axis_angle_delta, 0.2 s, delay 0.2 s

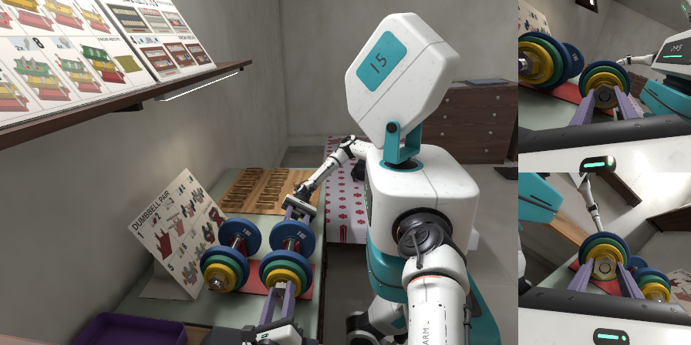R 368 -90 99, -1 100 0, 87 1 49, 54. L 363 188 100, 2 -100 -1, -87 -2 50, 44. Base. Camera 220 764 695, 26 -88 -40, -97 -24 -10

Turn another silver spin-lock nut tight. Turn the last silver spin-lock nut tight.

right position: 0.0 0.1 0.0; rotation: 0.00 1.00 0.00 46.0; gripper: 3.4
left position: 0.0 -0.2 0.0; rotation: 0.02 -1.00 -0.01 46.0; gripper: 3.5
base: 0.0 0.0 0.0
